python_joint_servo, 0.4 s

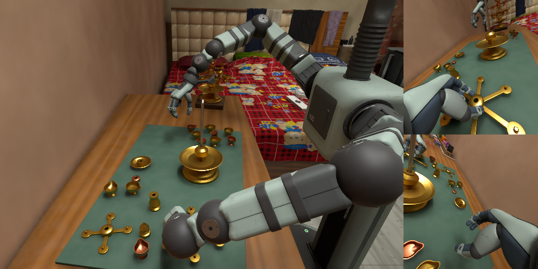R joints 136 39 35 98 22 -18 -49, 563 -178 137, -6 14 -99, 87 50 2, 41, tips 13 12 104, 20 66 105, 5 66 105, -8 34 55. L joints 115 48 30 75 5 -57 -69, 515 270 38, -38 -32 -87, -64 77 -1, 14, tips 12 -20 105, 12 -57 105, 5 -37 55, -8 -34 50. Torso joints 618. Base. Camera 508 693 547, -2 -87 -50, -100 1 2
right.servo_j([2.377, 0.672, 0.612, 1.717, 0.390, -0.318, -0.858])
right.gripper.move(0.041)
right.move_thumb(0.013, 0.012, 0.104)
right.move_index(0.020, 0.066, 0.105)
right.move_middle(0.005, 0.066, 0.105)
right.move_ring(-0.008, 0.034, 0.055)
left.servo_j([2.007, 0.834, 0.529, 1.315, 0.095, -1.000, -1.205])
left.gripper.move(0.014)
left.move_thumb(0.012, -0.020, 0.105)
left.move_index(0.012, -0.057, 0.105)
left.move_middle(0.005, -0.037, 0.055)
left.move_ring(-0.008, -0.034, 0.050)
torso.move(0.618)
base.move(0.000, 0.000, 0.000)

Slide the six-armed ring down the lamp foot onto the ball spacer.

right.servo_j([2.375, 0.674, 0.612, 1.719, 0.389, -0.315, -0.859])
right.move_index(0.020, 0.067, 0.105)
right.move_middle(0.006, 0.067, 0.105)
left.servo_j([2.220, 0.854, 0.587, 1.465, 0.277, -0.968, -1.138])
left.gripper.move(0.001)
left.move_thumb(0.014, -0.039, 0.099)
left.move_index(0.016, -0.038, 0.099)
left.move_middle(0.005, -0.038, 0.053)
left.move_ring(-0.008, -0.035, 0.048)
torso.move(0.619)
